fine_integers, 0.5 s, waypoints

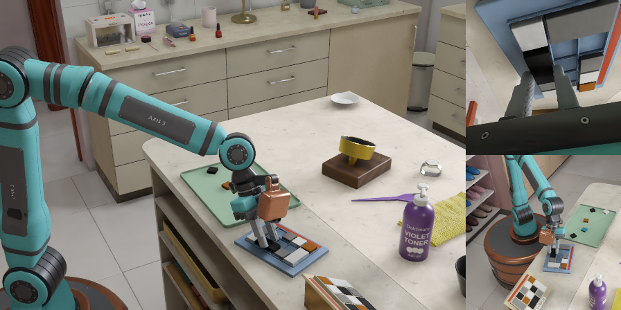R 427 -554 36, 1 -44 -90, 100 1 0, 26. Camera -371 -1311 849, 60 65 -47, 73 -69 -3
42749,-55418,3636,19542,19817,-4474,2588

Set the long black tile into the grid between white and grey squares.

42763,-55338,3024,19541,19812,-4466,3588
